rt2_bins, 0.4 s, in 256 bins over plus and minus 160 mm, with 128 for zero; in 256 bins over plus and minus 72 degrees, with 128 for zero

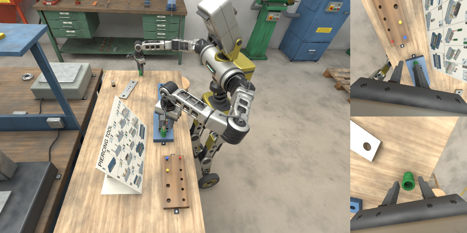R 403 -575 48, 0 0 -100, 26 -97 0, 49. L 419 219 244, 0 1 -100, 70 -71 0, 29. Base. Camera 607 769 921, -26 -64 -73, -95 32 5

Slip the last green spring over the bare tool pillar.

0 128 128 127 128 128 128 233 128 128 128 128 128 128 189 128 128 128
